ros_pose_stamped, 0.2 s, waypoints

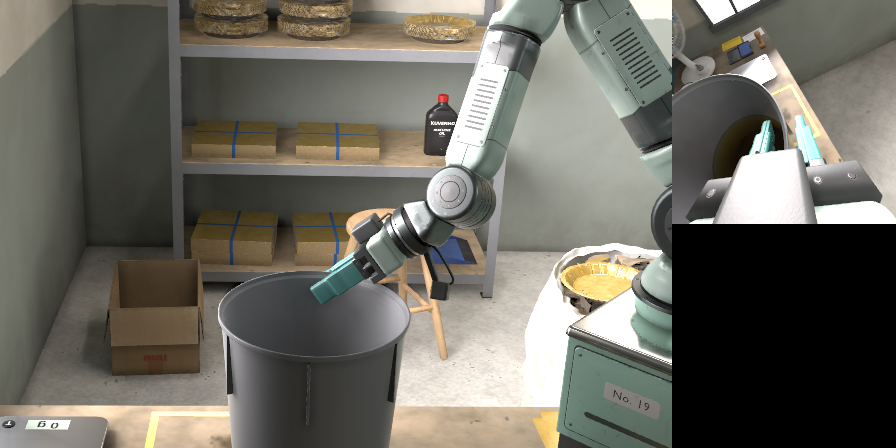R 380 283 250, 64 43 -64, 50 -86 -8, 32. Camera -478 1250 865, 61 -70 -38, -74 -67 4
pose: {position: {x: 0.3797, y: 0.2830, z: 0.2500}, orientation: {x: -0.880, y: -0.219, z: -0.397, w: 0.144}}
gripper: {position: 0.0317}

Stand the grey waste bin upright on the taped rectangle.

pose: {position: {x: 0.3801, y: 0.2823, z: 0.2498}, orientation: {x: -0.880, y: -0.220, z: -0.395, w: 0.143}}
gripper: {position: 0.0000}
